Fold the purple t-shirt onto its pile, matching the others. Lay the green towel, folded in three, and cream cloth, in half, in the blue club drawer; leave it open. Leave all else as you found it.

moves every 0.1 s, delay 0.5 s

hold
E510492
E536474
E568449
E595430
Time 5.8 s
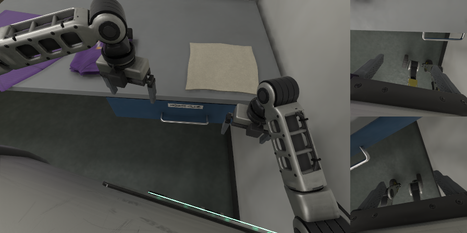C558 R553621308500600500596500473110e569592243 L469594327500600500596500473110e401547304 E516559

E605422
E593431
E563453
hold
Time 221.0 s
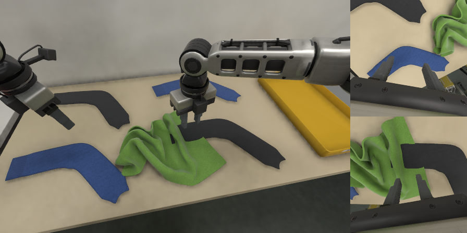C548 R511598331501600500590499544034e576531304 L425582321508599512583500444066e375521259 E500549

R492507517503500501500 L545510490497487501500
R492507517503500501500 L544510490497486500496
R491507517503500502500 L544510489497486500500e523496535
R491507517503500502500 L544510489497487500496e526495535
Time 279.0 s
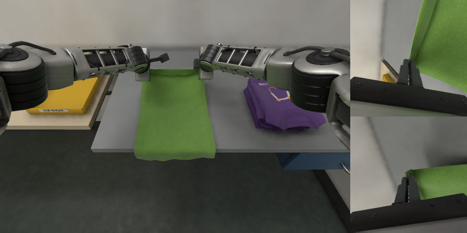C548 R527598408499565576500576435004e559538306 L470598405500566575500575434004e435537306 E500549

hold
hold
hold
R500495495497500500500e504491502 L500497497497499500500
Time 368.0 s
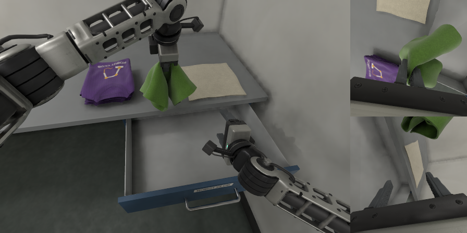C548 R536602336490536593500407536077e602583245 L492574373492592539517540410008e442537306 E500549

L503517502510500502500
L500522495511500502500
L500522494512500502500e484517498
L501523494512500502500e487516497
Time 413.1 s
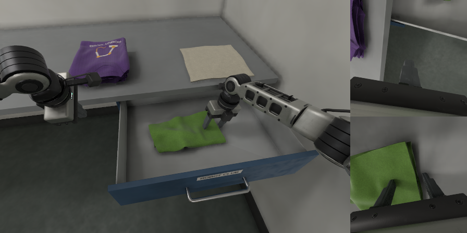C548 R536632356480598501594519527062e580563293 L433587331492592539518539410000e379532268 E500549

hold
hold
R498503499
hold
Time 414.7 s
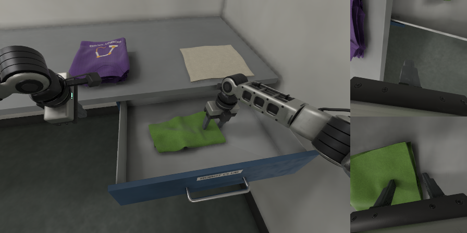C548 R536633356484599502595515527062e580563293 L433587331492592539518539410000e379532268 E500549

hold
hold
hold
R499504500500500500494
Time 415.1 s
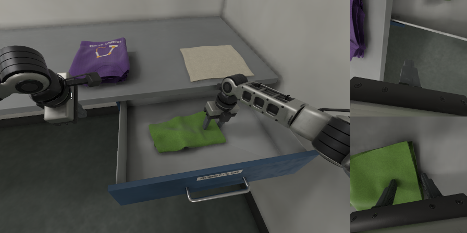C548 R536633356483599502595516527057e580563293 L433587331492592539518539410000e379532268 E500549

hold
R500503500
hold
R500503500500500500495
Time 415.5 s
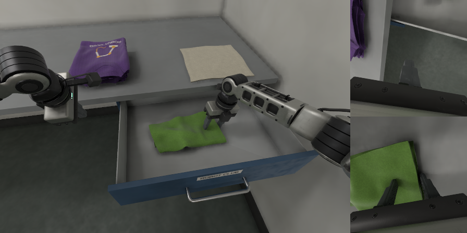C548 R536633356483599501595516526052e579563293 L433587331492592539518539410000e379532268 E500549

hold
hold
hold
R500504500500500500495
hold
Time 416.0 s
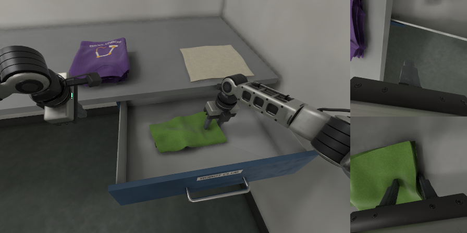C548 R536633355483599501595516526046e579563293 L433587331492592539518539410000e379532268 E500549

hold
hold
hold
hold
R501504500500500499495
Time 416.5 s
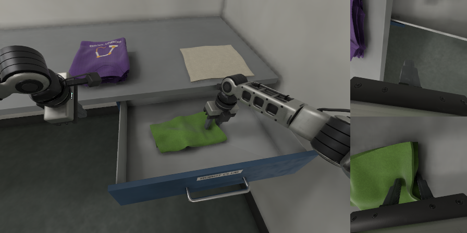C548 R536633356482598501595517527036e579563293 L433587331492592539518539410000e379532268 E500549

hold
R502504499
hold
R502504499500500499494
R502504500
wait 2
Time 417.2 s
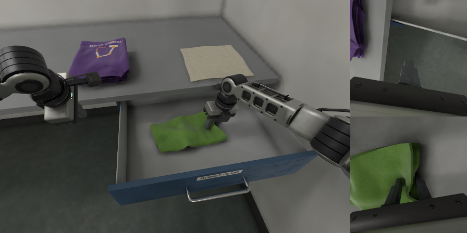C548 R535633356482598501595517527032e579563293 L433587331492592539518539410000e379532268 E500549

R502504500500500499494
hold
R503505499500501499492
hold
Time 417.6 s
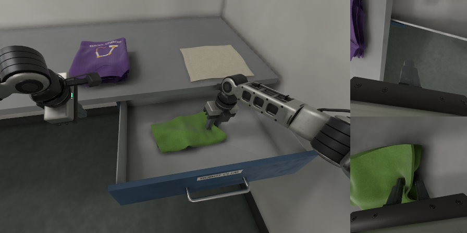C548 R535633356482598501595517527027e579563293 L433587331492592539518539410000e379532268 E500549

R502505499500500499490
hold
R502506499500500499492
R502505499
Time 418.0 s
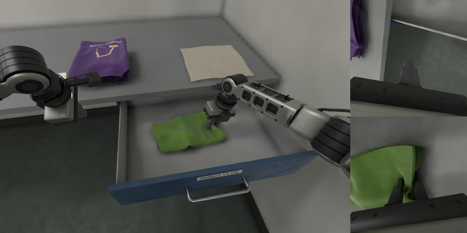C548 R535633356482598501595517527019e579563293 L433587331492592539518539410000e379532268 E500549

R503506499499500499493
R504506499499500499493
R504506499500500498494
hold
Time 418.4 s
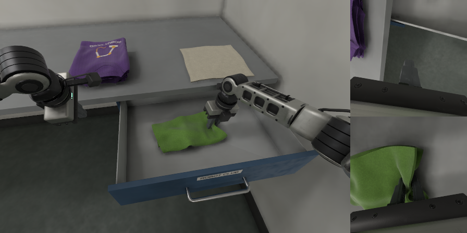C548 R535632356481598502595517527015e580563293 L433587331492592539518539410000e379532268 E500549

R503506499499500499500
hold
hold
hold
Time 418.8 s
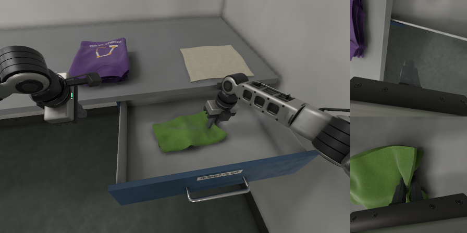C548 R535632356481598502595518527012e580563293 L433587331492592539518539410000e379532268 E500549

R501498499500500499500
R501496498500501498500
R501494498
R499490498501500499500
R498488499
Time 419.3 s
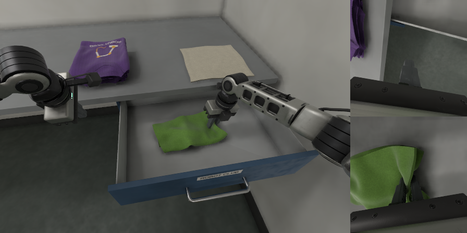C548 R535632356482598501595517527012e580563293 L433587331492592539518539410000e379532268 E500549

R499489499501501499500
R499489499
R497488498
R495486498501500500500
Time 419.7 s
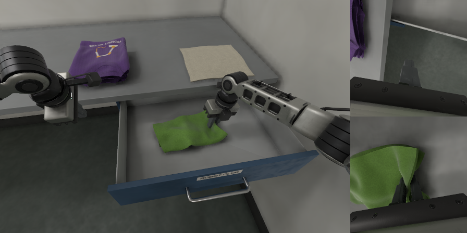C548 R535630355483599502595516526011e581563293 L433587331492592538518539410000e379531268 E500549

R494484497502501499500
R494483497
R493483497501501499500
R493483497501501499500
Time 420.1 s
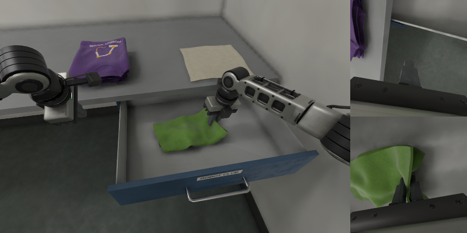C548 R535624354485599503596514526011e583561293 L433587331492592538518539410000e379531268 E500549

R493483497501501498500
R493483496
R492483496501501499500
R493483497502501499500
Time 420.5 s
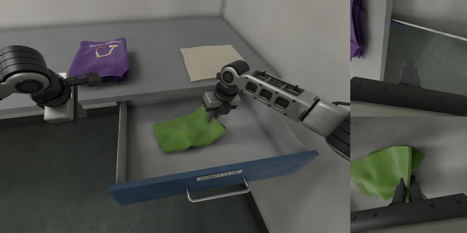C548 R532618353485599505596513525011e585560293 L433587331492592538518539410000e379531268 E500549

R494485497
R496491498
hold
R500499500
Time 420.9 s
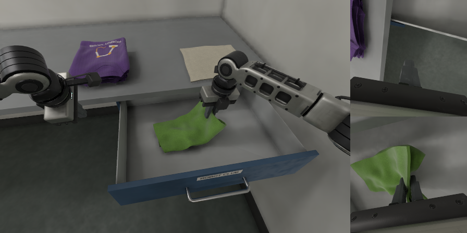C548 R529611351487599507596511524011e585558294 L433587331492592538518539410000e379531268 E500549

hold
R500500500501501499500
hold
hold
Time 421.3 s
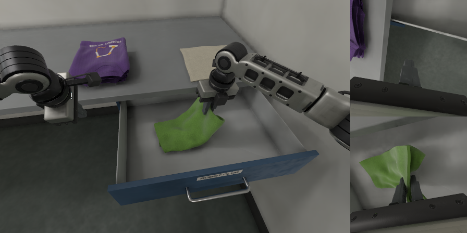C548 R527605350488599509597510524011e585556295 L433587331492592538518539410000e379531268 E500549

hold
R495491499
R489482498501501499500e497491505
R486478497502501499500
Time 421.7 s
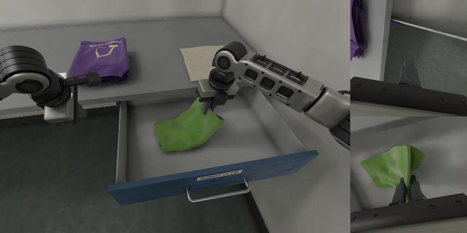C548 R527604350489599509597509523011e585556295 L433587331492592538518539410000e379531268 E500549

R487479496502501499500
R488479497502501499500
R488479497502501499500
R487479497502501499500
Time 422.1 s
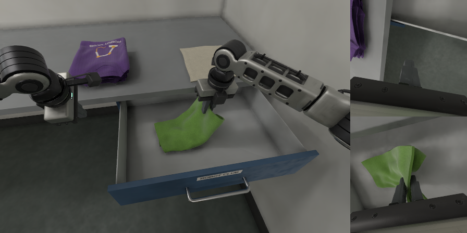C548 R525602350489599510597509523011e584555295 L433587331492592538518539410000e379531268 E500549

R487479497502502499500
R487479497502502499500
R487480497502501499500
R486481497502501499500
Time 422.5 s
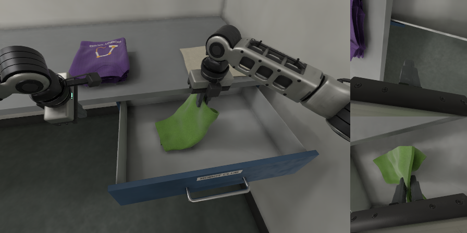C548 R520593349490599513597507522011e582552298 L433587331492592538518539410000e379532268 E500549

R484482496502501499500
R483482496502500499500
R483483496502500499500
R483483496502501498500
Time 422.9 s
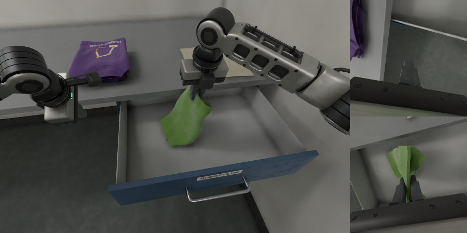C548 R514584347492598516598505520011e578548300 L433587331492592538518539410000e379532268 E500549

R483483496503501498500e486487506
R483483496e488481506
R483483496502500499500e490479505
R484483496502500499500e488483504
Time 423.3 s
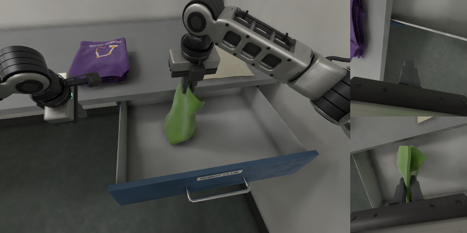C548 R507576345493598519598503520011e573545303 L433587331492592538518539410000e379532268 E500549

R485484496502500499500e487488503
R490490498
hold
R500500500
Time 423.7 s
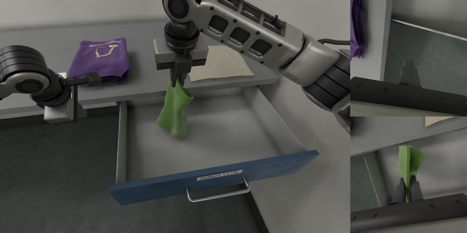C548 R499568343495597523598500519011e566536306 L433587331492592539518539410000e379531268 E500549

hold
hold
hold
hold
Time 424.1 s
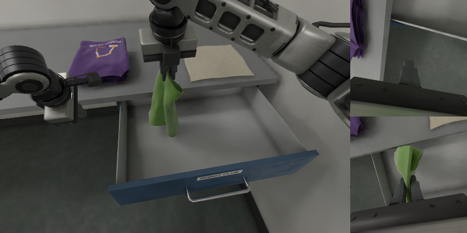C548 R495563342496597524598499519011e562533307 L433587331492592538518539410000e379531268 E500549

hold
hold
hold
hold
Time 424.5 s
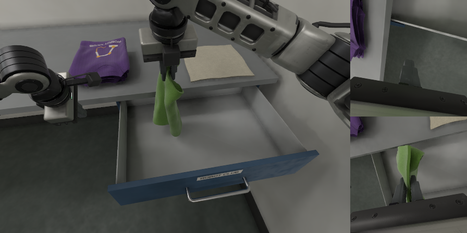C548 R495563342496597524598499520011e562533307 L433587331492592538518539410000e379531268 E500549

hold
hold
hold
hold
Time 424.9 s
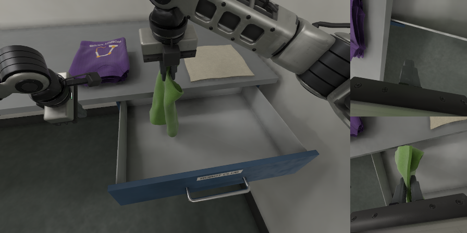C548 R495563342496597524598499520011e562533307 L433587331492592538518539410000e379531268 E500549

hold
hold
hold
hold
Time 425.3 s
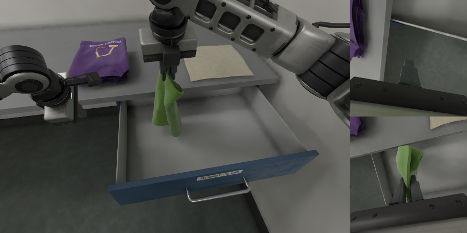C548 R495563342496597524598499520011e562533307 L433587331492592538518539410000e379531268 E500549

hold
hold
hold
hold
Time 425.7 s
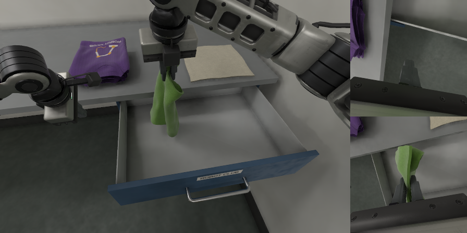C548 R495563342496597524598499520011e562533307 L433587331492592538518539410000e379531268 E500549

hold
hold
hold
hold
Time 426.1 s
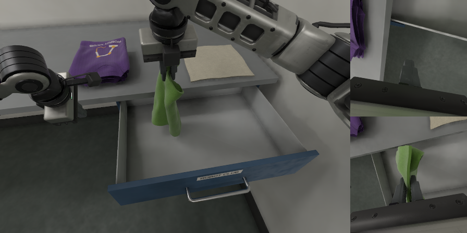C548 R495563342496597524598499520011e562533307 L433587331492592538518539410000e379531268 E500549

hold
hold
hold
hold
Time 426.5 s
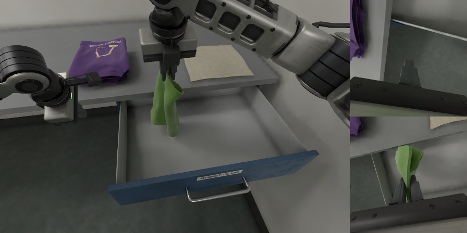C548 R495563342496597524598499520011e562533307 L433587331492592538518539410000e379531268 E500549

R494491499502500502500 L492496499501501497500
R488482497504499504500 L485492497501502495500
R485478496505499504500 L481490496501502494500
R486478497505499504500 L482490497501503494500
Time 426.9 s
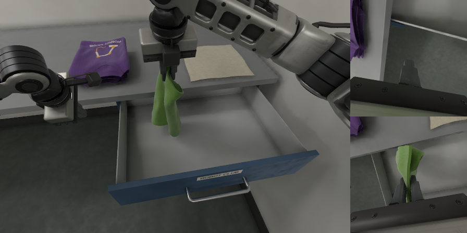C548 R495563342496597524598499520011e562533307 L433587331492592538518539410000e379531268 E500549

R486479497505499505500 L482491497501503494500
R485479496505498505500 L482491497501503494500
R486479496504498505500 L482490497501502494500
R486479496504499506500 L482490497501502494500
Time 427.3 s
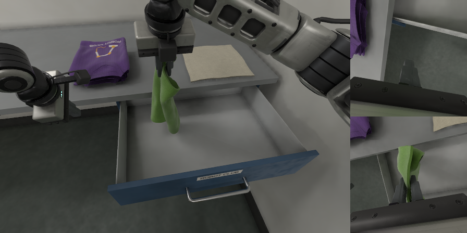C548 R491558341492596528598502521011e561532307 L429585330497592539518539410000e376531263 E500549

R486479496504499506500 L482491497501503494500
R485480497504498505500 L482491497501503494500
R480487496503498504500 L485493497501502495500
R476495495501499504500 L489496498501501497500
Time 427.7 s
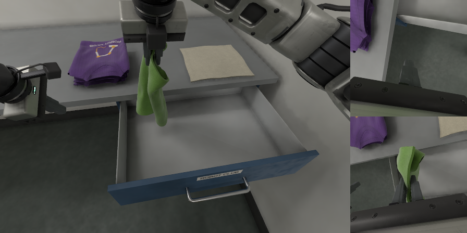C548 R485549340485593534597508523011e558528308 L421581329507591541518539410000e372528252 E500549

R474499495500499503500 L490497498500501497500
R474499496500498503500 L491497498500501497500
R474499495500498503500 L490497498501501498500
R475499495499498503500e482494498 L491497498501501498500
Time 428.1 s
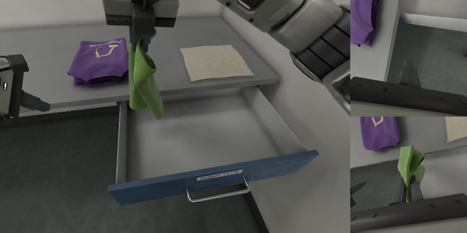C548 R479541338477589539596513526011e555525308 L414577327517589542518539410000e370527242 E500549

R474499495499499503500 L490497498500501497500e500499492
R474499495500499504500 L490497498500501497500
R474500495500498503500 L490497498501501498500
R475498495500498503500 L490496498501501498500
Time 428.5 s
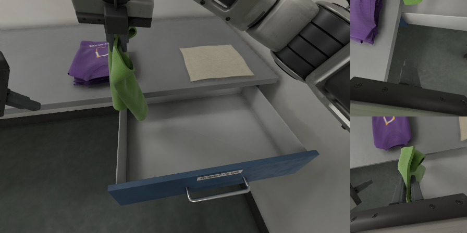C548 R467540336473588539595517527011e548524307 L409575326521588542518539410000e370526237 E500549

R475499495500499503500 L491497498500501497500
R474499495500499504500 L491497498500501497500
R474498495500498503500 L490497498501501498500
R476500495499498503500 L491497498501501498500
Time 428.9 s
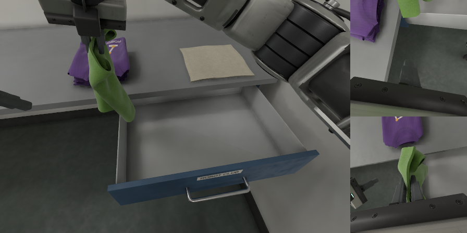C548 R456540334469587537593521529011e539523306 L405574326525587543518539410000e370525234 E500549

R485511497498499502500 L494498499
R494523500497499502500
R499528501497499501500e505514503
R500529501497500501500
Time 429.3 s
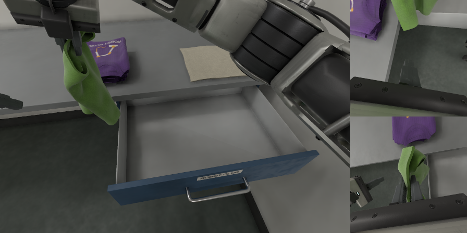C548 R445539332465586536592525530011e531522303 L401572325529585543518539410000e370525231 E500549

R500529501496500501500
R499529501496499501500
R499528501497499501500
R499528501497500501500
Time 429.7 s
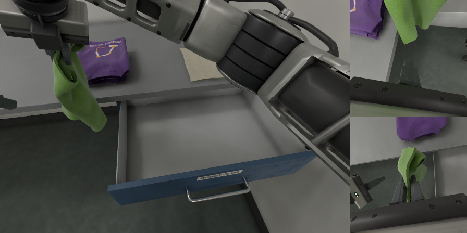C548 R440546331462587533591528531011e526524302 L399572324531585543518539410000e370525229 E500549

R499528501496500501500
R499528501496499501500
R499529501497499501500
R500527501497500501500
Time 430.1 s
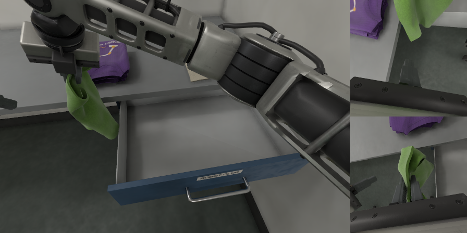C548 R439558331462588528591530530011e528531302 L399572324531585543518539410000e370525229 E500549

R500516501
hold
hold
hold
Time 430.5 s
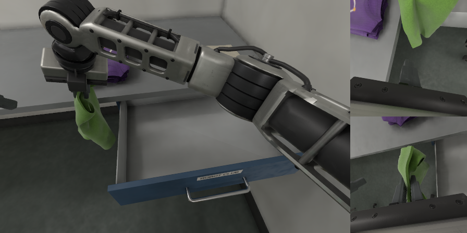C548 R439571332461589523590532529011e528538301 L399572324531585543518539410000e370525229 E500549

hold
hold
hold
hold
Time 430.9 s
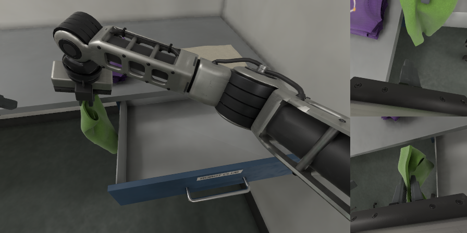C548 R439577332461589521590533528011e528542301 L399572324531585543518539410000e370525229 E500549

R500500500
hold
hold
hold
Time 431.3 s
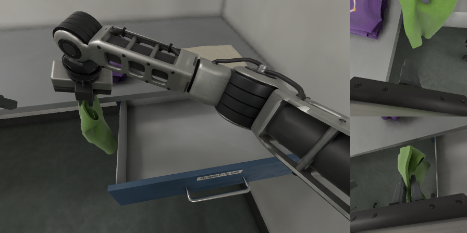C548 R439577332461589521590533528011e528542301 L399572324531585543518539410000e370525229 E500549

hold
hold
hold
hold
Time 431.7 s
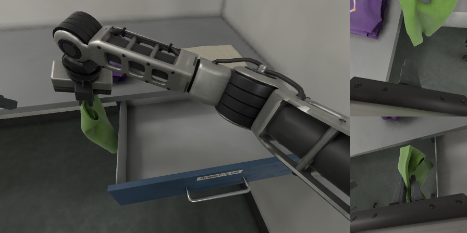C548 R439577332461589521590533528011e529542301 L399572324531585543518539410000e370525229 E500549

hold
R506502502498500501500
R512503503497499502500
R515504504497499502500
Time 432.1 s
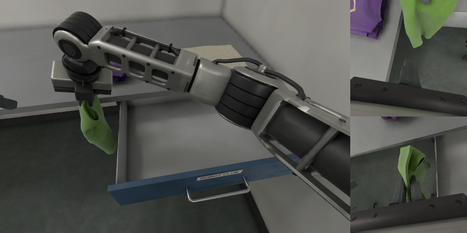C548 R439577332461589521590533528011e529542301 L399572324531585543518539410000e370525229 E500549

R515504504497499502500
R515504503497499502500e517504504
R515504504497499503500
R515504504497499503500
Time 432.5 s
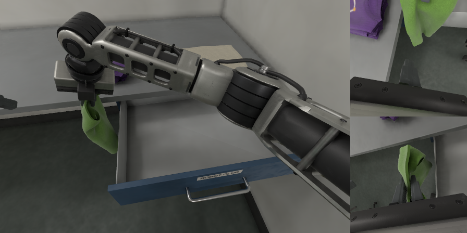C548 R442577333460589519590535528011e531544301 L399572324531585543518539410000e370525229 E500549

R515504504497499502500
R515504503497500502500
R515504503497500502500
R515506504498499502500
